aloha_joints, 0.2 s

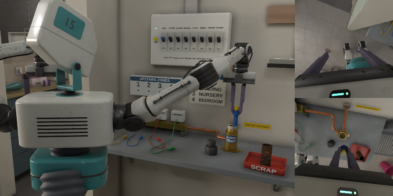R joints 29 128 -34 63 120 -105 -17, 171 -701 213, 0 1 -100, -45 -90 0, 24. L joints 147 42 -103 112 -41 99 -111, 300 165 225, 0 0 -100, 0 -100 0, 128. Torso joints 212. Base. Camera -955 -214 501, 98 -8 -20, -8 -100 1
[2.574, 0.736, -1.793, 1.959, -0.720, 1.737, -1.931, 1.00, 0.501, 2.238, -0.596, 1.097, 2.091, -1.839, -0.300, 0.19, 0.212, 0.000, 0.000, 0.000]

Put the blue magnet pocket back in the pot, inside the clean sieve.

[2.573, 0.737, -1.793, 1.960, -0.719, 1.736, -1.931, 1.00, 0.308, 2.207, -0.458, 0.968, 2.124, -1.841, -0.309, 0.00, 0.213, 0.000, 0.000, 0.000]
